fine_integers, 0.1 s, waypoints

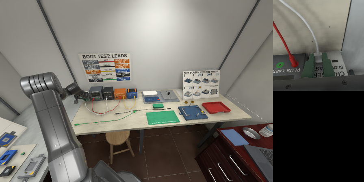R 670 -390 46, 24 -32 -92, 79 61 -1, 15. Base. Camera -122 -75 667, 42 -68 -60, -85 -53 0
67013,-38979,4615,12129,24853,-2607,1473,0,0,0

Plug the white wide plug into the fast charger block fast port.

67825,-39948,4603,12176,24770,-2564,0,5,-7,-3
